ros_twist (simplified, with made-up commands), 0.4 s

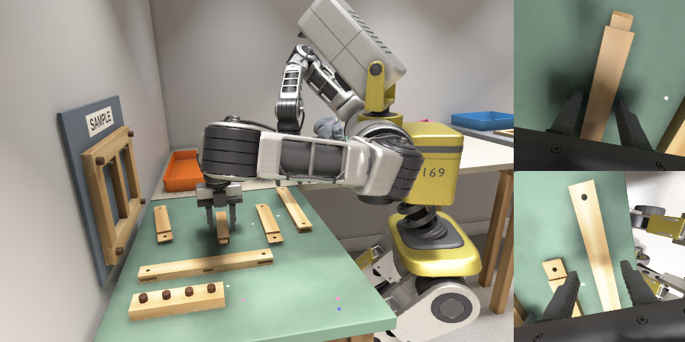R 269 -67 81, 0 0 -100, -94 -35 0, 55. L 424 110 14, 0 0 -100, -93 -36 0, 44. Base. Camera 166 802 408, 21 -92 -32, -98 -21 -5

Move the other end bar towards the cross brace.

right_twist: {linear: {x: 0.000, y: 0.000, z: 0.000}, angular: {x: 0.00, y: 0.00, z: 0.00}}
right_gripper: {position: 0.055}
left_twist: {linear: {x: 0.002, y: 0.000, z: 0.026}, angular: {x: 0.00, y: 0.00, z: 0.00}}
left_gripper: {position: 0.044}
cmd_vel: {linear: {x: 0.000, y: 0.000}, angular: {z: 0.000}}
